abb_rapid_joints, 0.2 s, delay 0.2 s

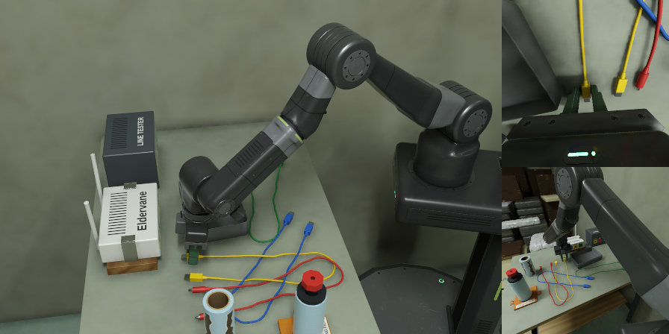R joints -39 64 60 -5 49 28, 633 355 13, 14 3 -99, -23 97 0, 22. Torso joints 481. Base. Camera 345 1195 939, 14 -78 -61, -98 -18 0
MoveAbsJ [-38.5,64.1,59.9,-4.9,48.6,28.0], vmax, fine, tool0;
g_MoveTo 21.8;
Set_torso [480.6];
Set_base [0.0,0.0,0.0];

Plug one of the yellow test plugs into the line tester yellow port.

MoveAbsJ [-38.5,64.2,59.9,-4.9,48.6,28.5], vmax, fine, tool0;
g_MoveTo 0.0;
Set_base [0.0,0.2,0.0];
